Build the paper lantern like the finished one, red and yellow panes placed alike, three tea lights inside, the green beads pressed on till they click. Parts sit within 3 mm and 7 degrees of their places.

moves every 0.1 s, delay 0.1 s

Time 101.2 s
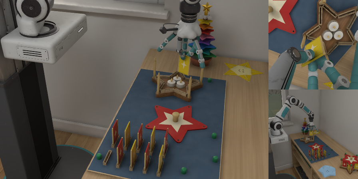C533 R551648541499600500567500574003t500490646i602467638m507507647r494507647l399467638e469525538

hold
hold
R498505500
R497512501499500500500
R498524501
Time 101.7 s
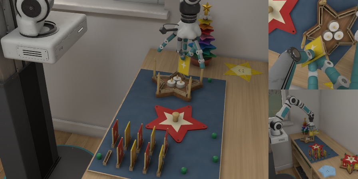C533 R551650541499600500567501574003t500490646i602467638m507507647r494507647l399467638e470526538

R499533500
R499538499
R498536499
R498526499
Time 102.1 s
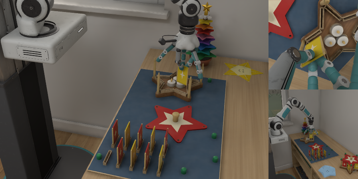C533 R551664541499600499567501574003t500490646i602467638m507507647r494507647l399467638e477533539

R498516499500501500500
R499510499500504500500
R499507500500506499500
R499504500
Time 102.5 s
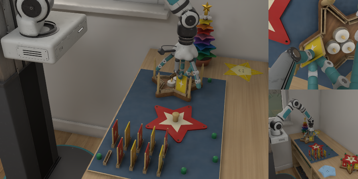C533 R551672541499600499570501572003t500490646i602467638m507507647r494507647l399467638e480536539

R499502499500501500500
hold
hold
hold
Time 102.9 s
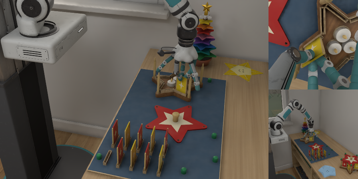C533 R551673541499600499571501570003t500490646i602467638m507507647r494507647l399467638e480536539

Rt500501500m498499499r502498499
Rt500501500m500499500r500499500
Rt500499500m500501500r500501500
Rm500501500r500501500
Rt500499499m500501499r499501499
Rt500498499m501501499r499501499
Rt500498500m501501500r499501500
Ri501500500m501502500r499502500l499500500
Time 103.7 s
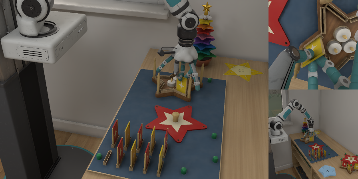C533 R551673541499600499571501570007t500488646i602467638m508509647r492509647l399467638e480536539

Rt500497501i505498496m502504500r498503500l494498496
Rt500496500i508497494r498504499l492498495
Rt500497500i505498496l492498493
Rl494498495
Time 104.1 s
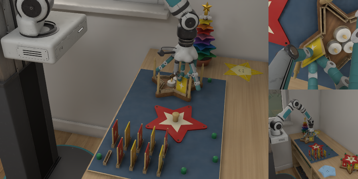C533 R551673541499600499571501570014t500485646i606466636m509512647r491512647l392465634e480536539

Ri504499497r500501500l497499497
Ri504499496
Rl496499496
Ri504499496
Ri502499498
R498493500500501500500
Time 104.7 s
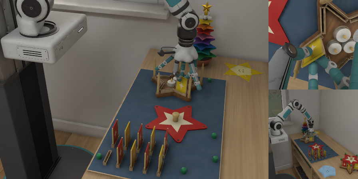C533 R551673541499600499571501570016t500484646i609465632m510513647r490513646l390464632e480536539

R498482499i502499498
R492474492500504500500i504499496
R481474480500510500500
R471480469500514500500
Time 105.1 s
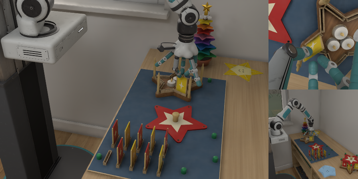C533 R548665539499600499575501567016t500484646i609465632m510513647r490513646l390465632e474530537

R464487462500515500500i502499498
R461493459500516500500
R460496458500517500500
R461498459500517500500i504499496
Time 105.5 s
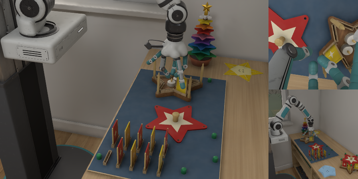C533 R533660523499600500588501547016t500484646i609465632m510513647r490513646l390465632e464521529

R461499459500516500500
R460500458500516500500
R460500458500516500500i503499497
R461500458499517500500
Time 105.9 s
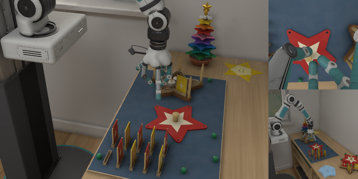C533 R517660505500600500597500524016t500484646i610465632m510513647r490513646l390465632e456517522

R461501459499517501500
R461502459500516501500
R461504459500516500500
R461506459499516500500
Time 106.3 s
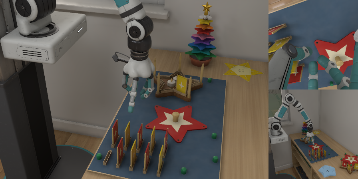C533 R500661487499600501600501500016t500484646i610465632m510513647r490513646l390465632e449515514

R461509459499516500500
R467512465500515501500
R476516474500512501500
R485514485499508500500
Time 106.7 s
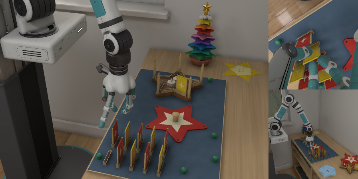C533 R485666471500600501597501477016t500484646i610465632m510513647r490513646l390465632e446517505

R494507494
hold
hold
hold
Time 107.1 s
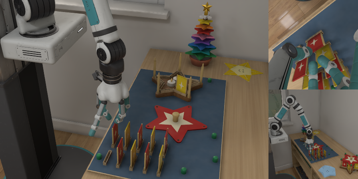C533 R483669469500600500596500472016t500484646i610465632m510513647r490513646l390465632e447518503

R499499500
hold
R499499501
hold
hold
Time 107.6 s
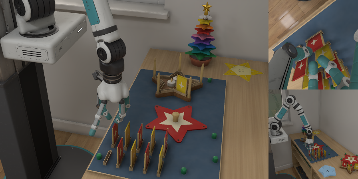C533 R483669469500600500596500472016t500484646i610465632m510513647r490513646l390465632e446518503

hold
R500505501500499500500
R501511502
R501514501500499500500
R499513501
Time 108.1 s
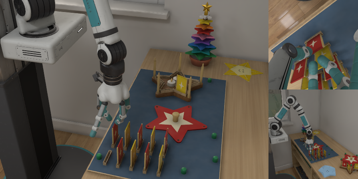C533 R484672469500600500596500473016t500484646i610465632m510513647r490513646l390465632e449520501

R499511500
R499508500
R499505500
hold
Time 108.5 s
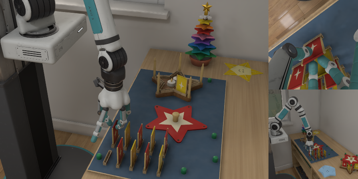C533 R484677469500600500596500474016t500484646i610465632m510513647r490513646l390465632e452522499

hold
Rt500501500m498498499r501499500l497499497
Rt500505500m496495499r503496500
hold
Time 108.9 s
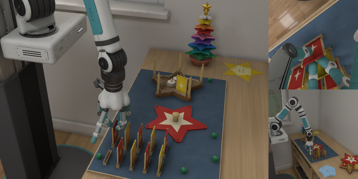C533 R484677469500600500596500474013t500485646i610465632m509511647r491512647l390465632e452522499

Rt500505500m497496500r503496500
Rt500505500m497496500r503496500
R499500500t500505500m496496500r503496500
Rt500502500m497497501r504495500
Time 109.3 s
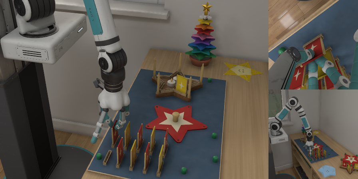C533 R484677469500600500596500474004t500490647i610465632m507508648r493509648l390464632e452522499

Rt500499499m499500499r505494501
Rt500504497i502499498m496496496r504496496l498499498
Rt500505497i499500500l501500500
Rt500506498i498500501r503497495l501500501
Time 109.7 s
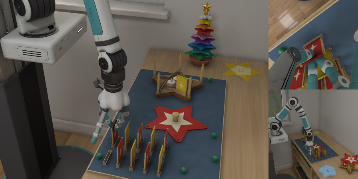C533 R484677469500600500596500474003t500490647i609465632m506507647r494507648l391465632e452523499

Ri498501502m496496498l502501501
hold
Rl501500500
Ri501500499l505501503
